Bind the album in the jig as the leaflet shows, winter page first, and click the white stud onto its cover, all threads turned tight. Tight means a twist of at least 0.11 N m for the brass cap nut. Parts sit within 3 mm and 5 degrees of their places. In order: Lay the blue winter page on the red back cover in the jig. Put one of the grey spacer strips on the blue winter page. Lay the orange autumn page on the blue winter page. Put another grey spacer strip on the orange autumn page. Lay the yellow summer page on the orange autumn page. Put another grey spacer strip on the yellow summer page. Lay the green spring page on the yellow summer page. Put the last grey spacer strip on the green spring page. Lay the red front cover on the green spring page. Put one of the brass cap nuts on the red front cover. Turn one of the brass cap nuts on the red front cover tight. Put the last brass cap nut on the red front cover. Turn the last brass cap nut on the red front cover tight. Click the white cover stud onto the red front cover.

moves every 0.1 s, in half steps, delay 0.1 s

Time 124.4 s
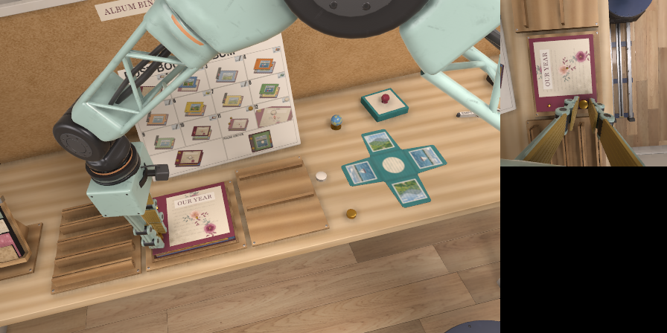C550 R432688359500600500504500400031e523535328

R500500500500416500500
R500500500499416499500
R500500500499416499500
R499500501500416500500
R500500500500416500500
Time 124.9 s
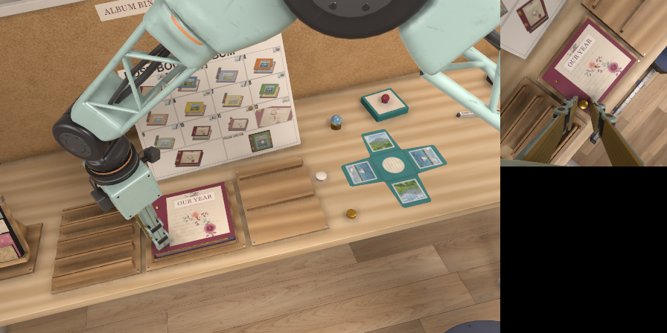C550 R432688359501600500572500431031e523535328

R500500500500416500500
R500500500500416500500
R500500500500416500500
R500500500500416500500
R500500500499418499500
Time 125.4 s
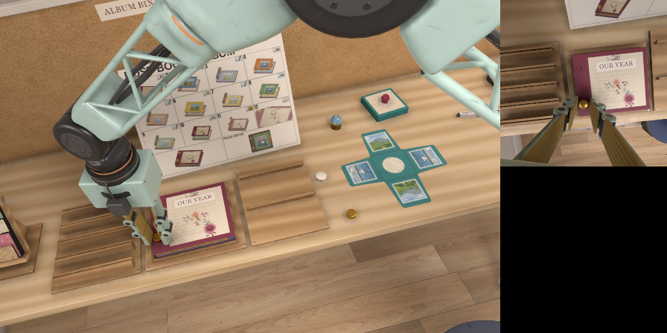C550 R432687359500600501600500502031e523534328

R500498500499416499500
R500500500500416500500
R500500500500416500500
R500500500500416500500
R500500500500416500500
